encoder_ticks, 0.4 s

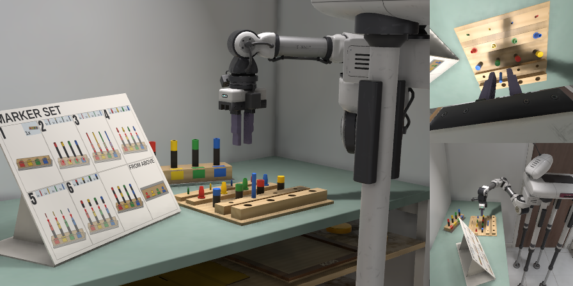R joints 66 108 -73 125 -66 93 -118, 605 5 155, 0 0 -100, -1 -100 0, 24. Torso joints 565. Base. Camera -597 1136 429, 74 -65 -17, -66 -76 1
2801,3278,1215,3468,1301,3102,707,24,565,0,0,2048

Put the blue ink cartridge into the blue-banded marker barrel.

2836,3270,1219,3599,1304,3055,793,24,565,0,0,2048
